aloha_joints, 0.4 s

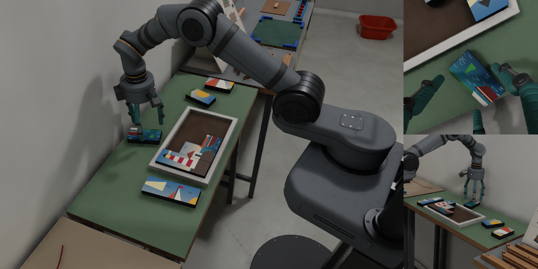R joints -11 -2 53 73 -17 63 -35, 661 140 47, 0 0 -100, -53 85 0, 94. Torso joints 782. Base. Camera 57 612 756, 43 -56 -71, -80 -60 -1
[-0.196, -0.043, 0.931, 1.275, -0.295, 1.095, -0.612, 0.73, 0.782, 0.000, 0.000, 0.000]

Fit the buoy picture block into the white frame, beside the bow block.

[-0.196, -0.042, 0.959, 1.303, -0.267, 1.018, -0.591, 0.58, 0.782, 0.000, 0.000, 0.000]
